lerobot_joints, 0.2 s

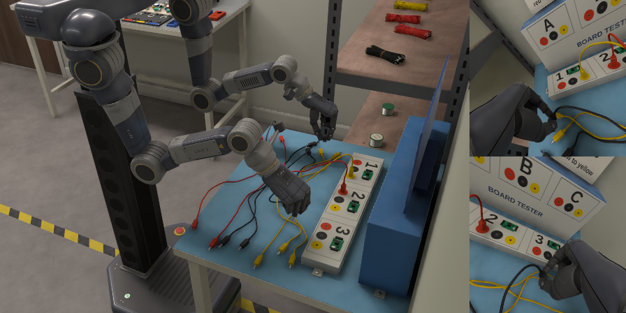R joints -18 21 11 93 -7 -75 18, 551 -128 79, 3 14 -99, 99 -16 0, 1, tips 15 35 124, 16 58 125, 7 45 62, -10 43 56, -22 42 51. L joints 0 9 0 105 -3 -71 15, 514 206 79, 12 -10 -99, -97 -23 -9, 0, tips 17 -36 124, 16 -58 126, 7 -45 63, -10 -42 56, -22 -42 51. Torso joints 612. Base. Camera 850 -964 896, -39 70 -59, 89 45 -5
{"right_j1.pos": -17.8, "right_j2.pos": 20.7, "right_j3.pos": 11.1, "right_j4.pos": 93.1, "right_j5.pos": -6.8, "right_j6.pos": -75.3, "right_j7.pos": 17.6, "right_grip.pos": 1, "right_thumb_x.pos": 15.3, "right_thumb_y.pos": 35.4, "right_thumb_z.pos": 124.1, "right_index_x.pos": 16.4, "right_index_y.pos": 57.9, "right_index_z.pos": 124.7, "right_middle_x.pos": 6.7, "right_middle_y.pos": 44.8, "right_middle_z.pos": 62.5, "right_ring_x.pos": -10.1, "right_ring_y.pos": 43.0, "right_ring_z.pos": 55.9, "right_little_x.pos": -22.1, "right_little_y.pos": 42.0, "right_little_z.pos": 51.2, "left_j1.pos": 0.5, "left_j2.pos": 9.2, "left_j3.pos": 0.3, "left_j4.pos": 104.6, "left_j5.pos": -3.2, "left_j6.pos": -71.0, "left_j7.pos": 14.7, "left_grip.pos": 0, "left_thumb_x.pos": 16.5, "left_thumb_y.pos": -36.3, "left_thumb_z.pos": 124.5, "left_index_x.pos": 16.0, "left_index_y.pos": -58.2, "left_index_z.pos": 126.0, "left_middle_x.pos": 6.6, "left_middle_y.pos": -44.7, "left_middle_z.pos": 62.9, "left_ring_x.pos": -10.0, "left_ring_y.pos": -42.5, "left_ring_z.pos": 56.1, "left_little_x.pos": -21.9, "left_little_y.pos": -41.8, "left_little_z.pos": 50.7, "t1.pos": 612.1, "forward.pos": 0.0, "left.pos": 0.0, "turn_left.pos": 0.0}

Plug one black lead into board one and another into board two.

{"right_j1.pos": -18.4, "right_j2.pos": 22.5, "right_j3.pos": 12.8, "right_j4.pos": 90.0, "right_j5.pos": -0.9, "right_j6.pos": -72.2, "right_j7.pos": 21.6, "right_grip.pos": 0, "right_thumb_x.pos": 16.4, "right_thumb_y.pos": 41.7, "right_thumb_z.pos": 122.4, "right_index_x.pos": 17.2, "right_index_y.pos": 52.0, "right_index_z.pos": 122.7, "right_middle_x.pos": 6.7, "right_middle_y.pos": 44.8, "right_middle_z.pos": 62.4, "right_ring_x.pos": -10.2, "right_ring_y.pos": 43.2, "right_ring_z.pos": 55.5, "right_little_x.pos": -21.7, "right_little_y.pos": 42.0, "right_little_z.pos": 51.3, "left_j1.pos": 1.3, "left_j2.pos": 11.7, "left_j3.pos": 2.1, "left_j4.pos": 100.8, "left_j5.pos": 3.8, "left_j6.pos": -67.9, "left_j7.pos": 17.7, "left_grip.pos": 0, "left_thumb_x.pos": 18.0, "left_thumb_y.pos": -45.7, "left_thumb_z.pos": 121.7, "left_index_x.pos": 17.4, "left_index_y.pos": -48.6, "left_index_z.pos": 123.0, "left_middle_x.pos": 6.6, "left_middle_y.pos": -44.8, "left_middle_z.pos": 63.0, "left_ring_x.pos": -10.0, "left_ring_y.pos": -42.1, "left_ring_z.pos": 56.2, "left_little_x.pos": -21.2, "left_little_y.pos": -41.1, "left_little_z.pos": 51.1, "t1.pos": 612.1, "forward.pos": -0.2, "left.pos": 0.1, "turn_left.pos": 0.0}
